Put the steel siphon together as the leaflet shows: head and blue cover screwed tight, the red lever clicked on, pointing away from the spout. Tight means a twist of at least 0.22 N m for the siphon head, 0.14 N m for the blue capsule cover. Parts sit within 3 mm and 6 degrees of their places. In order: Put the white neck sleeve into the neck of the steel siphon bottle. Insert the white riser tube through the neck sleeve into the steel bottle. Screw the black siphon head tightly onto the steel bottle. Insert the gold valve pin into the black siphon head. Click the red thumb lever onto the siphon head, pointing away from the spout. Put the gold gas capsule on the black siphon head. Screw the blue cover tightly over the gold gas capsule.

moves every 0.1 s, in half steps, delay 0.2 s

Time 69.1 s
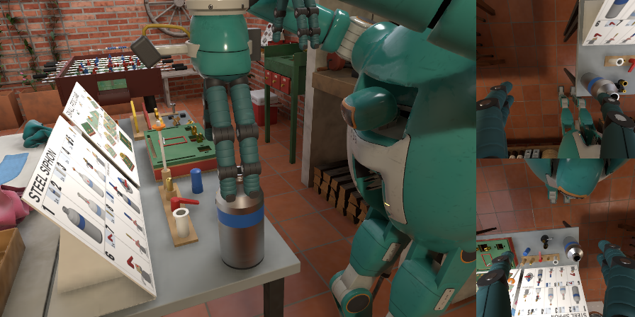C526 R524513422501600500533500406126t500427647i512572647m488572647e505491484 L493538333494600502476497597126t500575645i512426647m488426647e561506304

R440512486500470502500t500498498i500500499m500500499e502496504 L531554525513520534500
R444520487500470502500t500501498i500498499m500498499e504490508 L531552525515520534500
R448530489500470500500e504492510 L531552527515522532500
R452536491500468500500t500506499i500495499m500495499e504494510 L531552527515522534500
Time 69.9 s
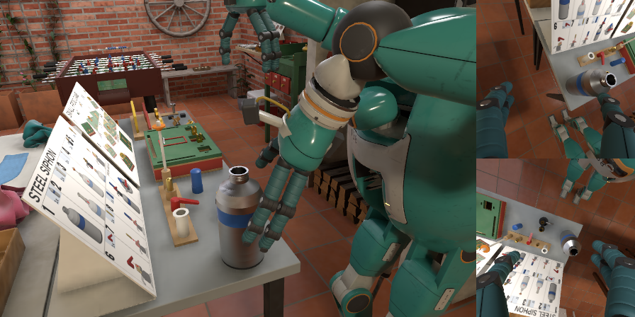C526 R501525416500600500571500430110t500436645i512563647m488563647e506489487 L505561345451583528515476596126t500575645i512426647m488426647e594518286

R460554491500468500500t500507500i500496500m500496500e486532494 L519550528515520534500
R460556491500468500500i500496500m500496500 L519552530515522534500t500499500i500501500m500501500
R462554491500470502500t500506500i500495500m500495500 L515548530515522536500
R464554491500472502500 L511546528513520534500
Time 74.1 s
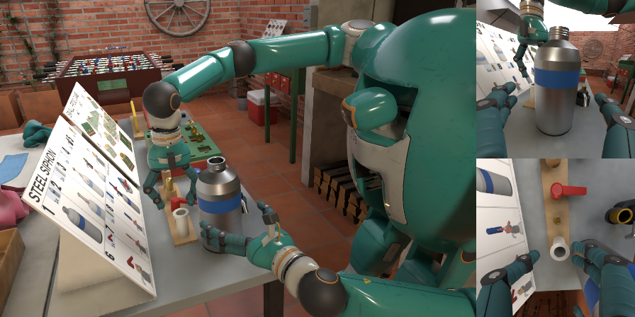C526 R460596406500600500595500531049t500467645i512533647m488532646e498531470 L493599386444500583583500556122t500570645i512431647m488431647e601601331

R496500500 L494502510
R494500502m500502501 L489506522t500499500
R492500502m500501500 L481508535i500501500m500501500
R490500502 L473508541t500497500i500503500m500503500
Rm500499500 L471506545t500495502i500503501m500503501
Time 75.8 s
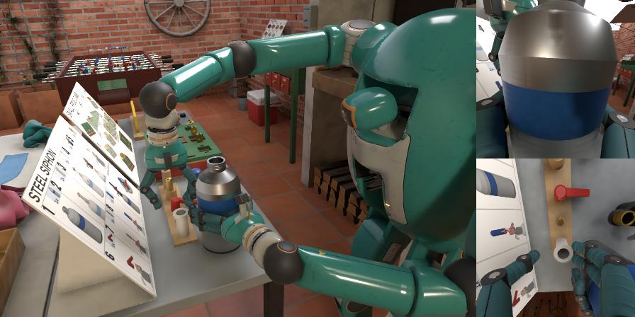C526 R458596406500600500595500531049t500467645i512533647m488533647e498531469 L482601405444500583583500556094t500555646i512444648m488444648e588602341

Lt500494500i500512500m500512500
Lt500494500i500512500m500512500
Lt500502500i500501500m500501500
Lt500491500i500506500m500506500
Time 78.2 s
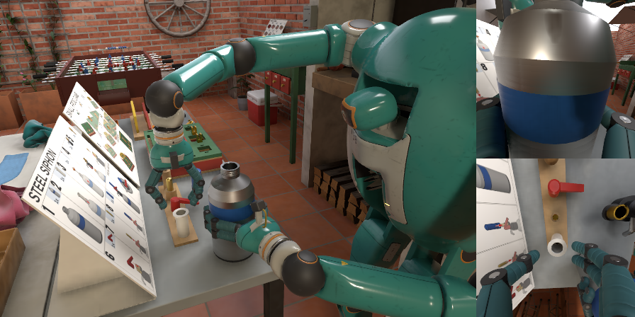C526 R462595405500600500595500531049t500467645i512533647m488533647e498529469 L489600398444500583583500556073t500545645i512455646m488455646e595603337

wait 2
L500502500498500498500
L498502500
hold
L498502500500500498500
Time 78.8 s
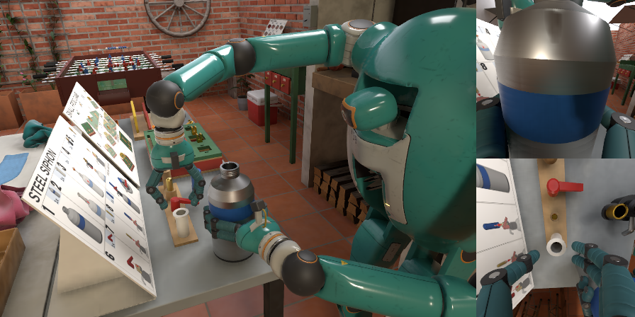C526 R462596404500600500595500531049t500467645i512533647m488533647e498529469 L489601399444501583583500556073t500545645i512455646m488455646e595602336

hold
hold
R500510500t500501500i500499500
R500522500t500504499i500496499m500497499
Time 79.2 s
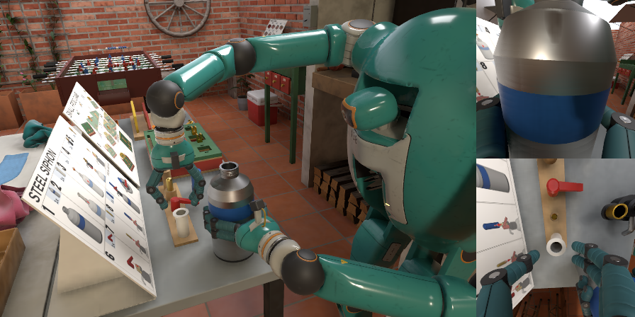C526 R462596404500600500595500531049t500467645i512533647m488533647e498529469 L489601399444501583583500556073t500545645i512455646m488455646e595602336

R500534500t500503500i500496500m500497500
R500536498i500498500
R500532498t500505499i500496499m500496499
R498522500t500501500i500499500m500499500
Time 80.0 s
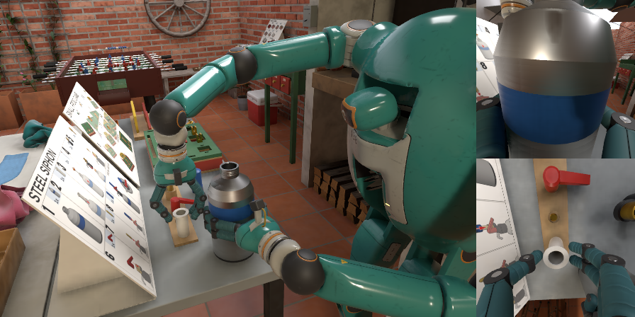C526 R462605404500600500595500531038t500472645i512527647m488528646e499535468 L489601399444501583583500556073t500545645i512455646m488455646e595602336

Rt500511500i500487500m500489500
Rt500511500m500488500
Rt500507500i500494500m500490500
Rt500501500m500499500
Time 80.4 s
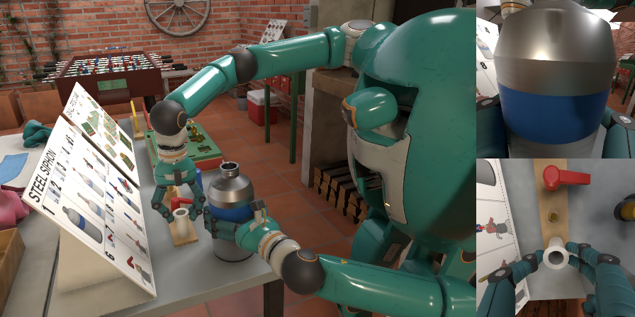C526 R462605404500600500595500531022t500480645i512518647m488520647e499535468 L489601399444501583583500556073t500545645i512455646m488455646e595602336

Rt500504498i500497498m500498498
Rt500507497i500494497m500495497
Rt500509496i500493497m500493497
R500498500t500508497
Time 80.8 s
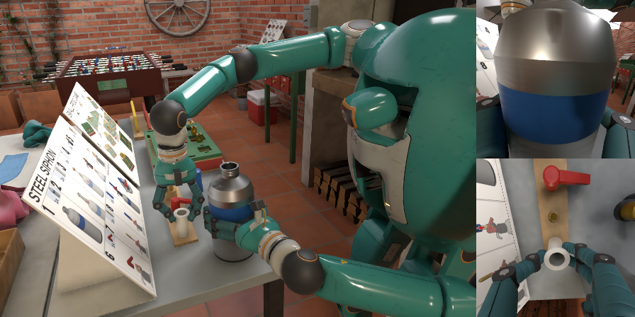C526 R462605404500600500595500531021t500480645i512517647m488520646e499535468 L489601399444501583583500556073t500545645i512455646m488455646e595602336

R500486500
R498468500
R500442498
R504424498
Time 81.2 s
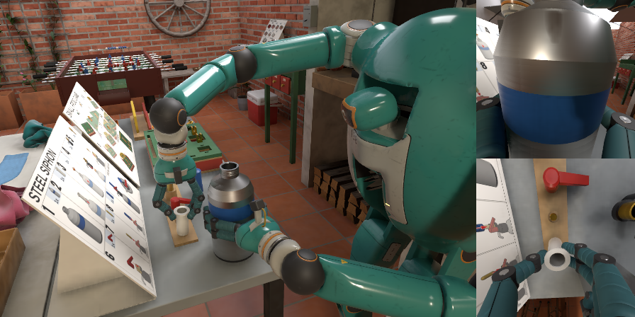C526 R462602404500600500595500531020t500481645i512517646m488519646e498533469 L489601399444501583583500556073t500545645i512455646m488455646e595602336

R514412494
R524408489e500446506
R530410487e502444504
R532408487
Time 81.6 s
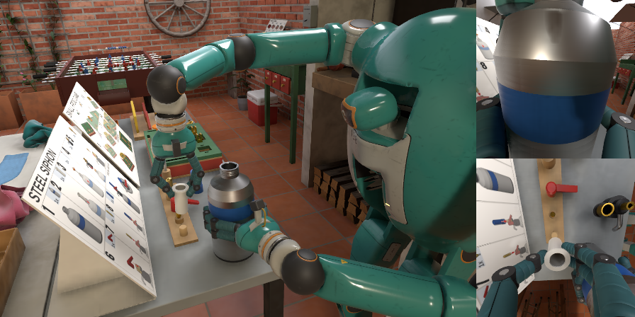C526 R465583403500600500595500531020t500481645i512517646m488519646e498523470 L489601399444501583583500556073t500545645i512455646m488455646e595602336

R534410487500500498500
R536410485
R538412483
R542416483
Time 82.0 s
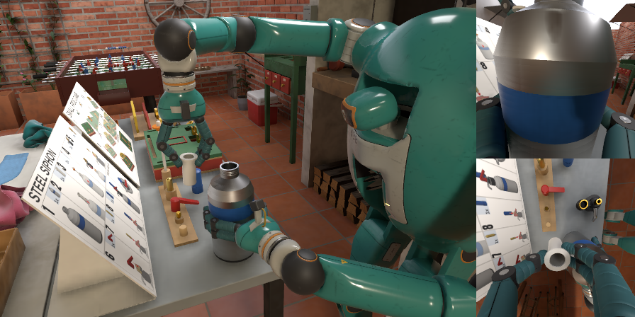C526 R473563400500600500595500531020t500481645i512517646m488519646e499513470 L489601399444501583583500556073t500545645i512455646m488455646e595602336

R553428479e510454488
R563442474500502500500e512460486
R565474474e508480488
R557502476
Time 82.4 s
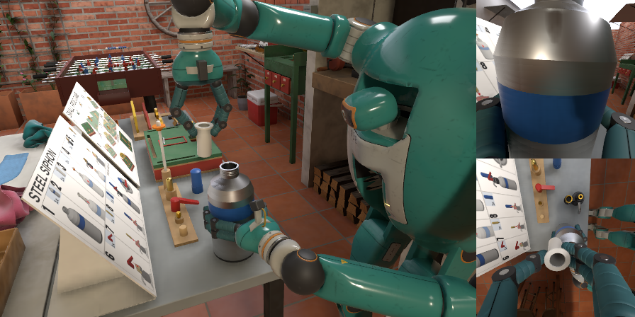C526 R484548396500600500595500531020t500481645i512517646m488519646e501504467 L489601399444501583583500556073t500545645i512455646m488455646e595602336

R536522485
R516520492
R502514498
hold
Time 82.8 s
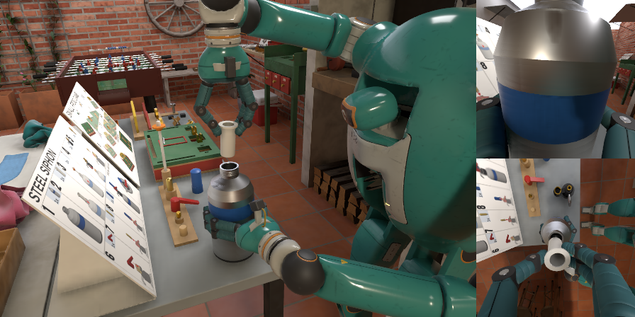C526 R493550393500600500595500531020t500481645i512517646m488519646e501504466 L489601399444501583583500556073t500545645i512455646m488455646e595602336

R498502500
hold
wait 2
R496510504500500494500
R494522506500500490500
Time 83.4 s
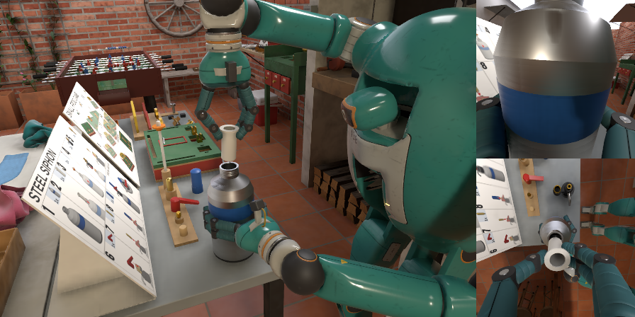C526 R493551393500600500595500531020t500481645i512517646m488519646e501505466 L489601399444501583583500556073t500545645i512455646m488455646e595602336

R494526504500500492500
R496524502500500494500
R498526500
R500528500
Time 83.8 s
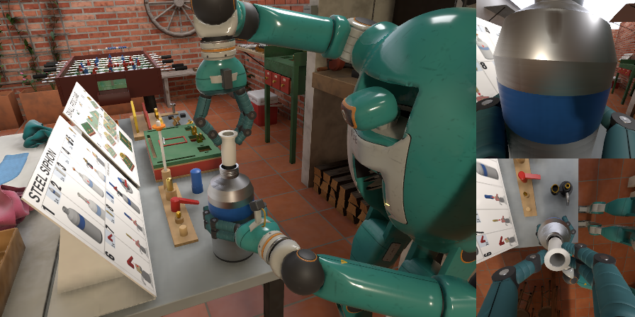C526 R492555393505600500595495531020t500481645i512517646m488519646e500509466 L489601399444501583583500556073t500545645i512455646m488455646e595602336

R500530500t500506498i500495499m500494499
R500530500t500504499i500497499m500496499
R500526500t500501500i500499500m500499500
R500524500t500499500i500501500m500501500
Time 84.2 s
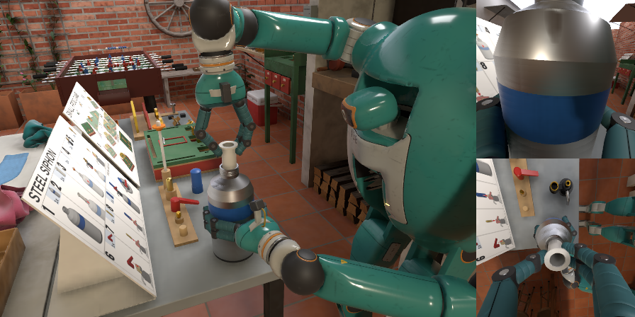C526 R492561394506600500595494531020t500481645i512517646m488520646e499512467 L489601399444501583583500556073t500545645i512455646m488455646e595602336

R500518500t500498500i500502500m500502500
R500510500t500501500i500500499m500500499
R500508500t500500499i500501500m500501500
R500510500t500497500i500503500m500503500
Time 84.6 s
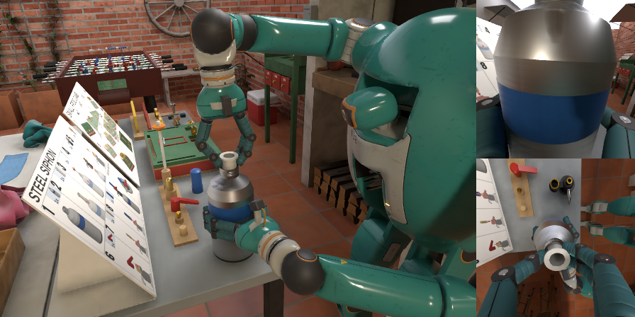C526 R492565393506600500595494531024t500479645i512519647m488521647e499514467 L489601399444501583583500556073t500545645i512455646m488455646e595602336

R500508500500498500500t500490500i500510500m500509500e500496502
Rt500488501i500511500m500508500
R500504500t500489500i500509500
Rt500496500i500503500m500501500
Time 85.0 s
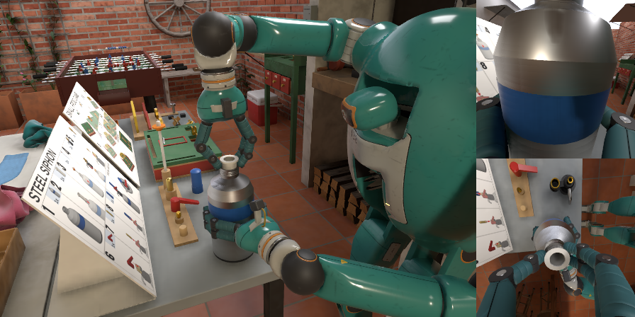C526 R492567394506600500595494531034t500474645i512524646m488526646e499514467 L489601399444501583583500556073t500545645i512455646m488455646e595602336

Rt500501500
hold
Rt500503500
hold
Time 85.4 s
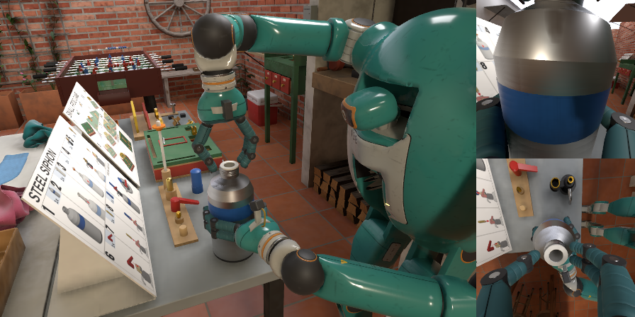C526 R492567394506600500595494531043t500469645i512529646m488529646e499514467 L489601399444501583583500556073t500545645i512455646m488455646e595602336

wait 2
R500486500
R498466500500502500500
R492442506500504500500
R485430520500506500500t500499500m500501500
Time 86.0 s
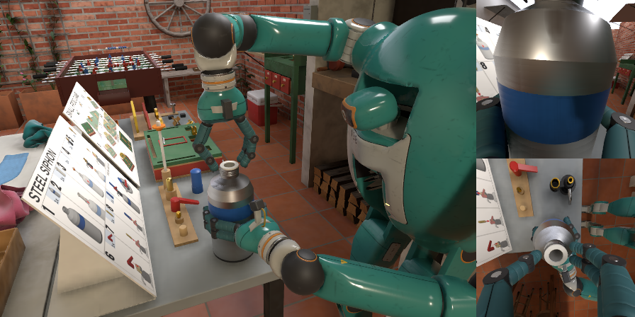C526 R492565394506600500595494531041t500470645i512529646m488529646e499512467 L489601399444501583583500556073t500545645i512455646m488455646e595602336

R467444547500514502500 L500502500
R450470569500520502500i500501500
R440484580502524502500e500488564
R438488582502524502500e504488562
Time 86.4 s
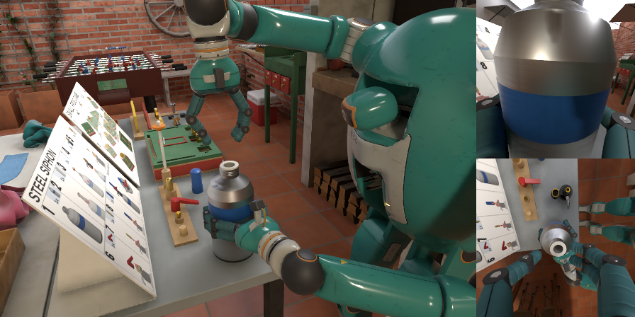C526 R487552401505600499597495524042t500469645i512529646m488529646e499507475 L489601399444501583583500556073t500545645i512455646m488455646e595602336

R440488582500524502500
R440486582500526504500t500499500m500501500
R440490582502526502500
R438488584502524502500i500501500
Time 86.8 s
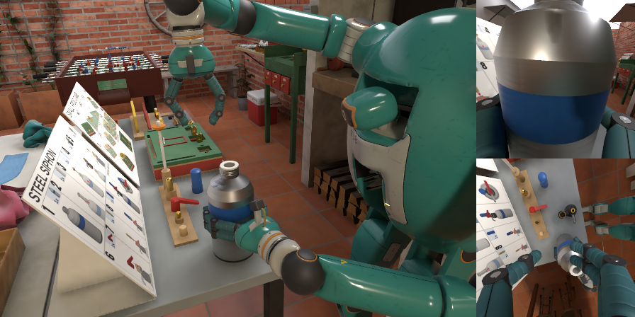C526 R473549418503600499600497505043t500469645i512530646m488530646e500506488 L489601399444501583583500556073t500545645i512455646m488455646e595602336

R438490582502524504500
R440490582502524504500t500499500m500501500e509492536
R440490582502524502500i500501500e511490530
R440492582502526502500m500501500
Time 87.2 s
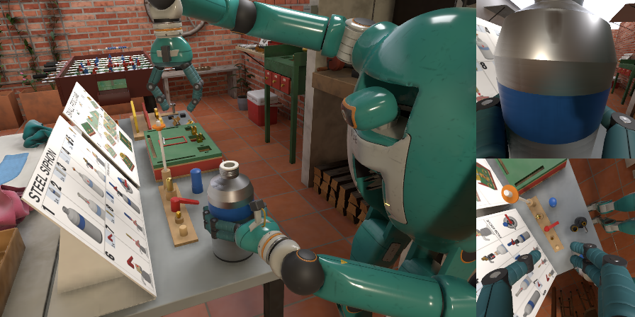C526 R460547436501600499599499487044t500469645i512530646m488530646e502505497 L489601399444501583583500556073t500545645i512455646m488455646e595602336

R442502582502524502500
R444518576500522502500
R459540555500516500500
R477556533502510500500
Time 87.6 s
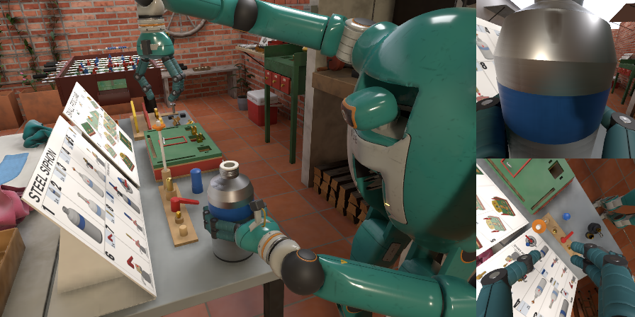C526 R447547454500600500595500469046t500468645i512531646m488531646e503506501 L489601399444501583583500556073t500545645i512455646m488455646e595602336

R488550512
R496532504
R500516500
R500506500
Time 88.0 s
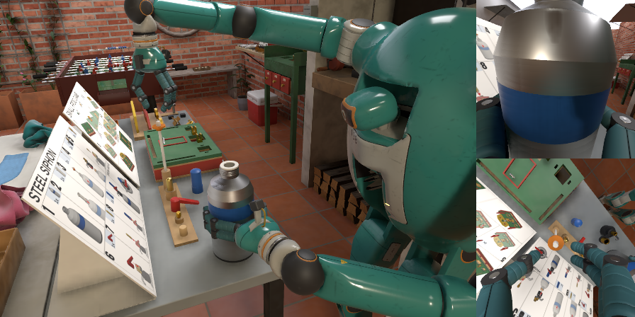C526 R442557460501600500593499462046t500468645i512531646m488531646e502511502 L489601399444501583583500556073t500545645i512455646m488455646e595602336

hold
hold
hold
R500514498t500502500i500499500m500499500
R500526496t500505499i500496499m500496499
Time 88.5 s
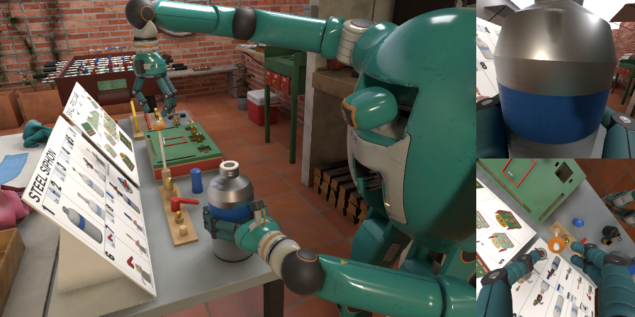C526 R442558460500600500593500462046t500468645i512531646m488531646e502511503 L489601399444501583583500556073t500545645i512455646m488455646e595602336

R500538496498500502500t500500501i500499500m500499500e498510506
R500542498t500503500i500497500m500497500
R500536500500500500500t500501501
R498526500t500503500
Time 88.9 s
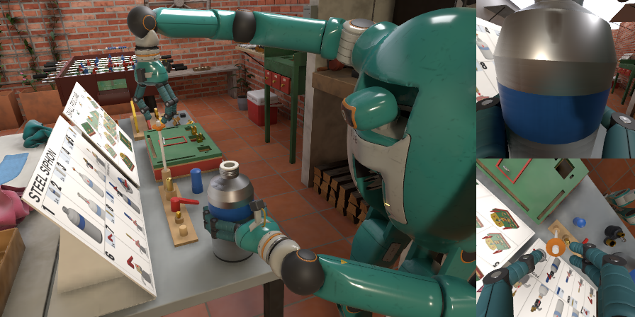C526 R442565459499600500593500462042t500470645i512529646m488529646e502514504 L489601398444501583583500556073t500545645i512455646m488455646e595602336

R498514500t500501500
hold
hold
Rt500504500i500497500m500497500
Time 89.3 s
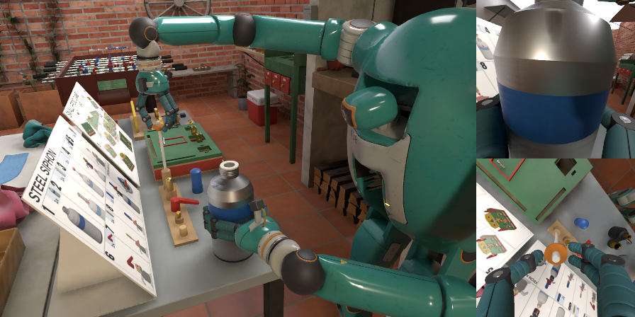C526 R442569459500600500593500462038t500472645i512527646m488527646e502515504 L489601399444501583583500556073t500545645i512455646m488455646e595602336

Rt500505500i500496500m500496500
hold
Rt500505500i500496500m500496500
Rt500499500i500499500m500496500
Rt500501500m500500501
Rt500505498i500497499m500498499
Rt500508498i500496499m500497499
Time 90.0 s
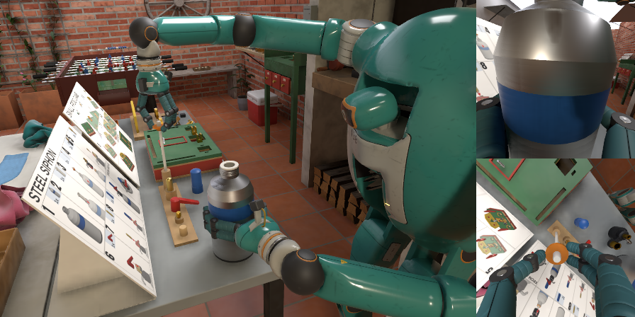C526 R442569459500600500593500462031t500475646i512524646m488523647e502515504 L489601399444501583583500556073t500545645i512455646m488455646e595602336

R500498500
R500486500i500495499m500496499
R500466500
R500438500
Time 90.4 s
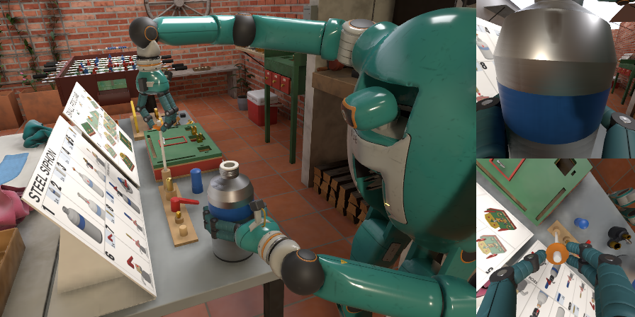C526 R442568459500600500593500462028t500478645i512524646m488523646e502515504 L489601399444501583583500556073t500545645i512455646m488455646e595602336

R500416498
R508408488
R517410474500496500500
R533422453500492500500e503458478
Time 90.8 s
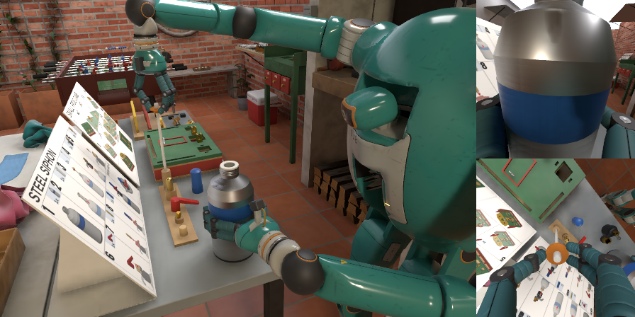C526 R443551459500600500593500462028t500478645i512524646m488523646e503508501 L489601399444501583583500556073t500545645i512455646m488455646e595602336

R546438437500490500500m500495499e503462478
R552448429500488500500t500506498e501470476
R554450427500488498500i500494499e501470470
R552450427500488498500e505460464
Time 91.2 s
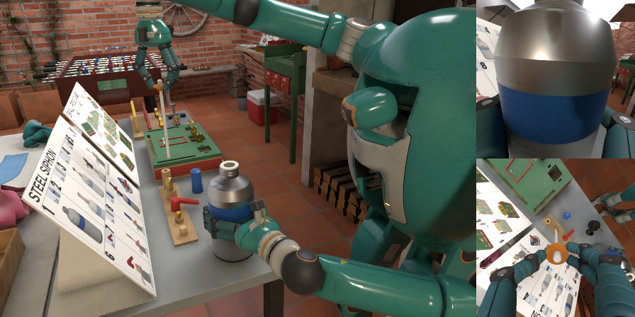C526 R452536446499600499595501470028t500478645i512524646m488523646e503500497 L489601399444501583583500556073t500545645i512455646m488455646e595602336

R552448429500488500500e509456462
R552448429500488500500e515450460
R552448427500488500500e515454454
R552448427500488500500e515456448
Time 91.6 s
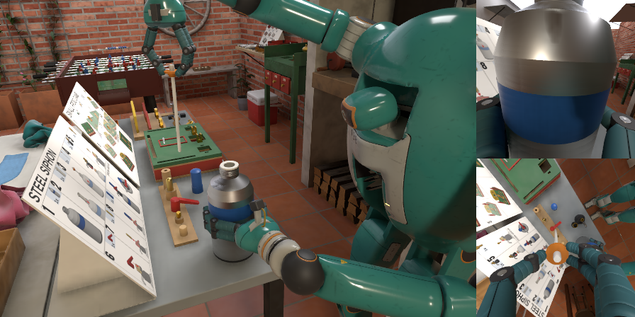C526 R464525431499600500598500478028t500478645i512523647m488523646e505490489 L489601399444501583583500556073t500545645i512455646m488455646e595602336

R554450427498488498500e519456447
R554454427498488498500t500507498e519464445
R556458424500488500500m500495498e518472441
R558468420500486500500e516480438
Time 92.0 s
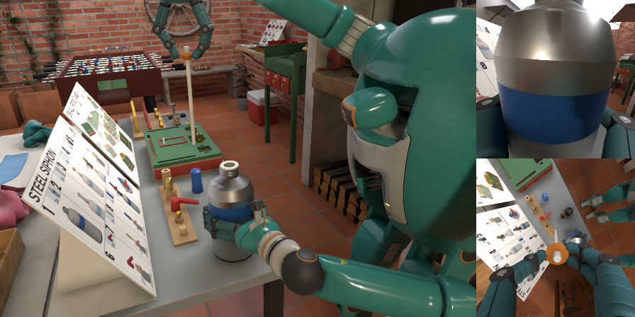C526 R476514415500600499599500487028t500478645i512523647m488523646e509481477 L489601399444501583583500556073t500545645i512455646m488455646e595602336

R558478420500488500500e516484436
R552494429500490500500e515492448
R542508441498490500500e509498460
R525518463
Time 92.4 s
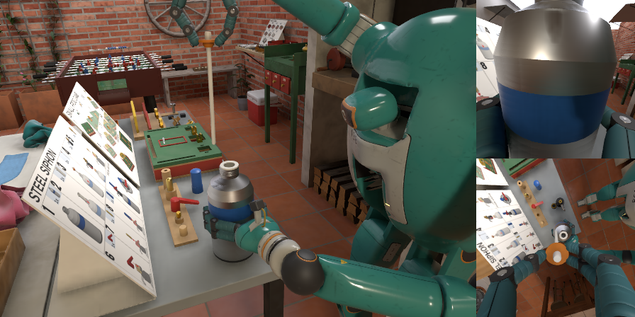C526 R489510398500600500600500497028t500478645i512523647m488523646e513478464 L489601398444501583583500556073t500545645i512455646m488455646e595602336

R512522486
R502518496
hold
hold
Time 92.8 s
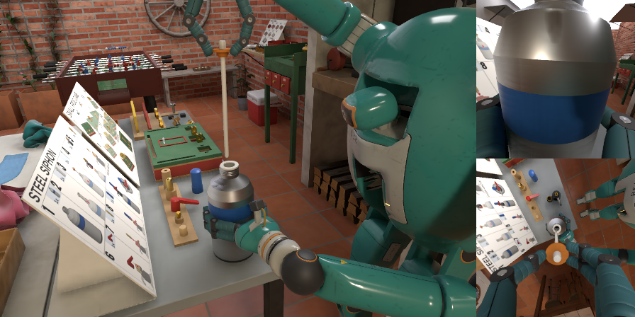C526 R492513393500600499600500499028t500478645i512523647m488523646e513479461 L489601399444501583583500556073t500545645i512455646m488455646e595602336

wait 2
R502514508
R504528514
R502546512
R502558504
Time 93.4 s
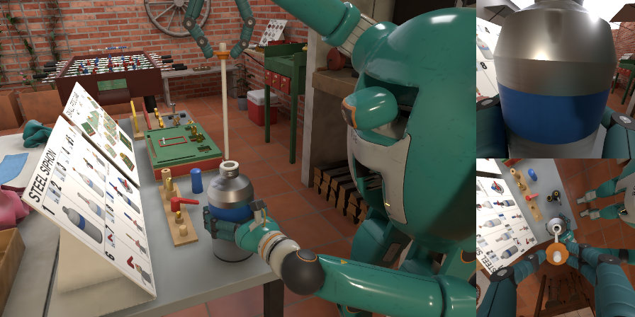C526 R493516394500600499600500499028t500478645i512523647m488523646e511480464 L489601398444501583583500556073t500545645i512455646m488455646e595602336

R500574498e482526512
R498582496500498500500e482528510
R496590496e480536509
R496592496e480540505
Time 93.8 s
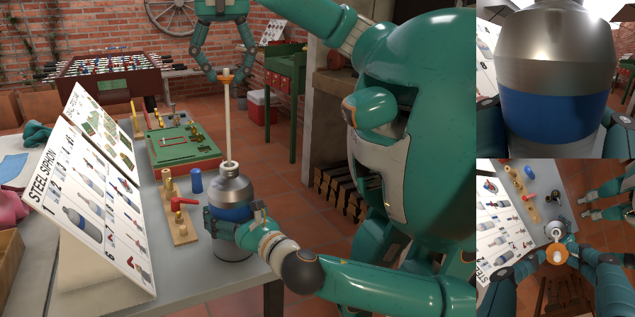C526 R493529395500600499600500499028t500478645i512523647m488523646e507486467 L489601399444501583583500556073t500545645i512455646m488455646e595602336

R496596496e482542502
R498592494e484542498
R498578496
R500564498
